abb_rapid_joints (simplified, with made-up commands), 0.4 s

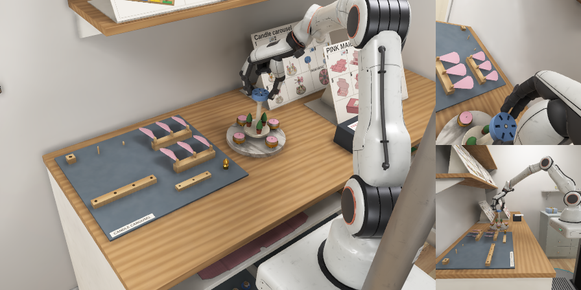R joints 34 31 85 27 62 -104, 674 -247 201, 2 1 -100, 87 49 3, 51, tips 22 29 176, 34 100 179, 9 101 178, -15 60 79, -31 59 72. Torso joints 585. Base. Camera -215 617 898, 63 -49 -60, -59 -80 4
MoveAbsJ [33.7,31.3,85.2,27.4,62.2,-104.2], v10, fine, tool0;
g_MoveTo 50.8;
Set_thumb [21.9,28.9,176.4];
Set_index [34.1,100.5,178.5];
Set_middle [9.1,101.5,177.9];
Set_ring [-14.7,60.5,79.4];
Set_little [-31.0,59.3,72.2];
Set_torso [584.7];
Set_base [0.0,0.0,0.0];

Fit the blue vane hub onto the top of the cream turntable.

MoveAbsJ [33.8,32.0,86.0,28.7,60.9,-105.3], v40, fine, tool0;
g_MoveTo 36.2;
Set_thumb [22.4,42.1,174.7];
Set_index [32.9,91.7,176.4];
Set_middle [9.0,96.5,176.2];
Set_ring [-14.7,60.7,79.1];
Set_little [-30.3,59.2,72.2];
